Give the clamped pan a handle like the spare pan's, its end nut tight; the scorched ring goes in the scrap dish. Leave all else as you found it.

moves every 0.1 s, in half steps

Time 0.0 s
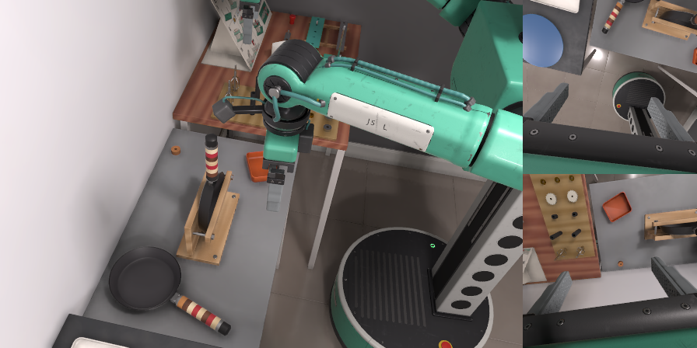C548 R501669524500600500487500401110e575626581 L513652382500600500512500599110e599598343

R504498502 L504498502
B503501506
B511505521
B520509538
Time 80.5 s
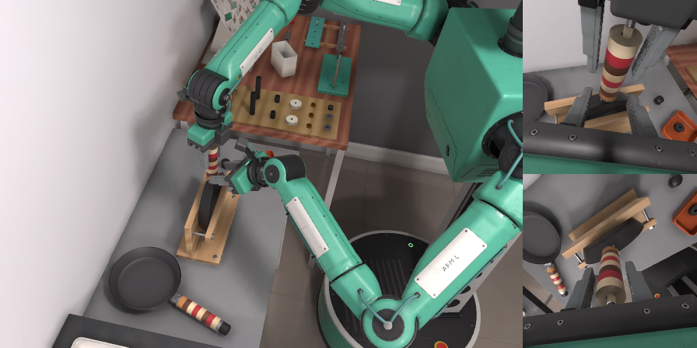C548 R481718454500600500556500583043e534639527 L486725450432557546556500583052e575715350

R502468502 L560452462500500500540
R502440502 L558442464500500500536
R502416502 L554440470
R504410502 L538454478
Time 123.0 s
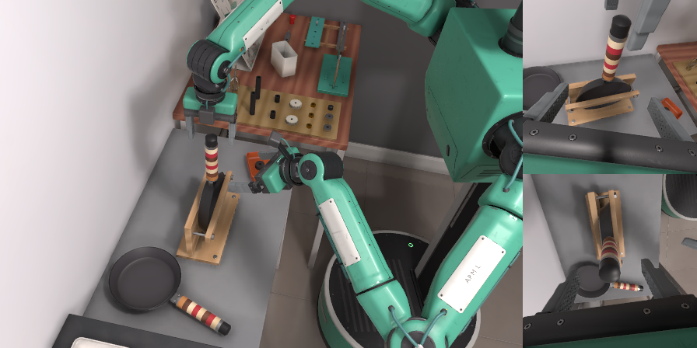C548 R481699454500600500599500485084e541619522 L501710439432557546556500583110e581708337

R502442502498500500526
R504430502
R502426502
R502438502
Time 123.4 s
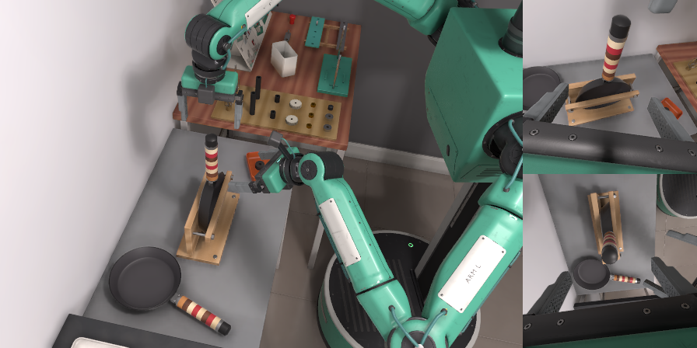C548 R481685454500600499599500485110e543614522 L502710439432557546556500583110e581708337

R504458502
R502476502
hold
hold
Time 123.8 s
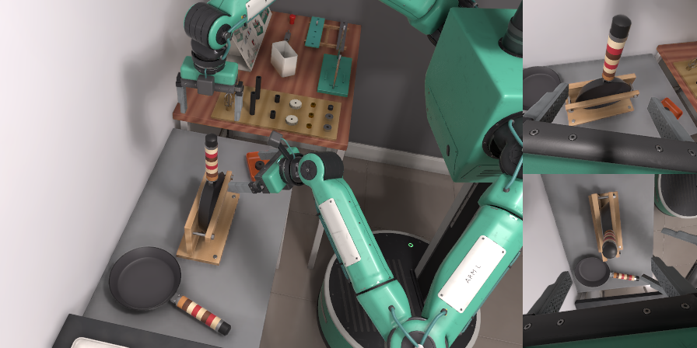C548 R481680454500600499599499485110e544612522 L501710439432557546556500583110e581708337

hold
R504498502
hold
hold
hold
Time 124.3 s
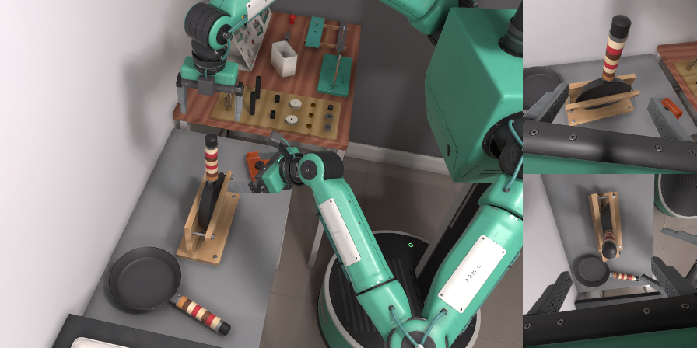C548 R481680454500600499599499485110e544612522 L502710439432557546556500583110e581708337

hold
hold
hold
hold
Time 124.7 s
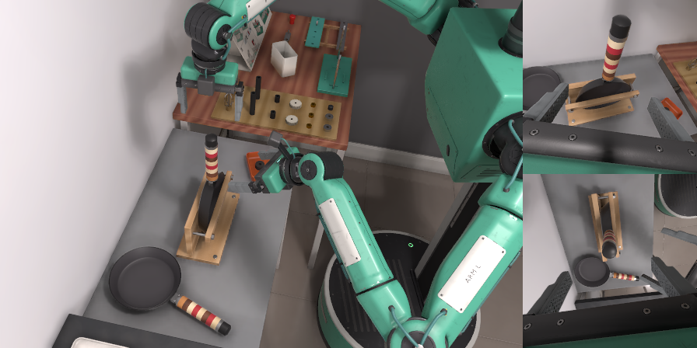C548 R481680454500600499599499485110e544612522 L501710439432557546556500583110e581708337

done
